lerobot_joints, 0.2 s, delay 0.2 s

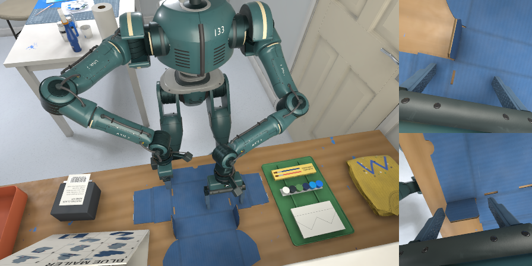R joints 94 41 -124 113 79 -60 -16, 384 -175 776, 1 1 -100, 100 0 1, 85. L joints 63 14 -86 81 45 -76 70, 521 13 757, 35 -1 -94, -2 -100 0, 109. Torso joints 355. Base. Camera 824 -136 1576, -61 11 -79, 19 98 0
{"right_j1.pos": 94.1, "right_j2.pos": 40.9, "right_j3.pos": -124.2, "right_j4.pos": 113.3, "right_j5.pos": 79.4, "right_j6.pos": -59.5, "right_j7.pos": -15.6, "right_grip.pos": 77, "left_j1.pos": 62.7, "left_j2.pos": 13.7, "left_j3.pos": -85.6, "left_j4.pos": 81.3, "left_j5.pos": 44.9, "left_j6.pos": -76.5, "left_j7.pos": 70.0, "left_grip.pos": 99, "t1.pos": 355.3, "forward.pos": 0.0, "left.pos": 0.0, "turn_left.pos": 0.0}

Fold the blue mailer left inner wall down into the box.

{"right_j1.pos": 93.9, "right_j2.pos": 40.8, "right_j3.pos": -124.1, "right_j4.pos": 112.4, "right_j5.pos": 80.0, "right_j6.pos": -59.4, "right_j7.pos": -16.3, "right_grip.pos": 77, "left_j1.pos": 62.0, "left_j2.pos": 12.2, "left_j3.pos": -86.6, "left_j4.pos": 78.5, "left_j5.pos": 44.6, "left_j6.pos": -76.1, "left_j7.pos": 69.9, "left_grip.pos": 100, "t1.pos": 354.3, "forward.pos": 0.1, "left.pos": 0.0, "turn_left.pos": 0.0}
